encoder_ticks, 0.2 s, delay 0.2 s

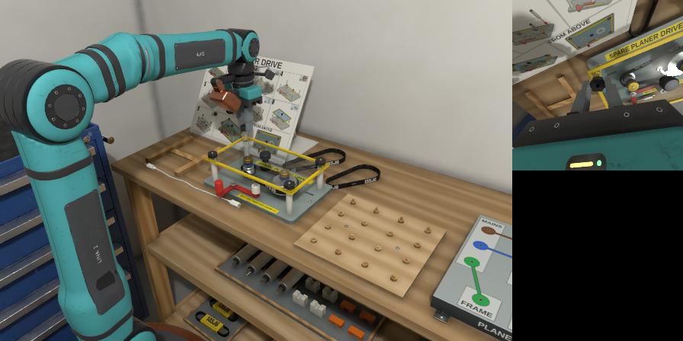R joints 5 -3 102 0 81 -162, 624 -47 130, 0 0 -100, -39 -92 0, 26. Camera -297 -589 612, 75 42 -51, 46 -89 -5
2102,2014,3207,2047,2970,206,26

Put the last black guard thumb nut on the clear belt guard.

2103,2015,3210,2047,2967,204,0
